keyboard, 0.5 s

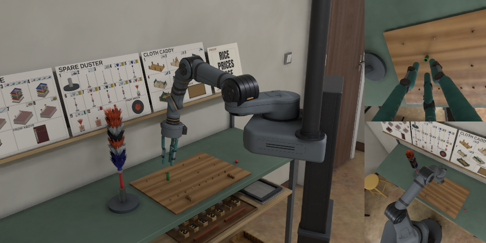R -100 776 1556, -15 99 -4, 28 8 96, 32. Base. Camera 888, -1 35 94, 100 4 0

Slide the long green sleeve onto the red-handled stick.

> a6 f58 s2
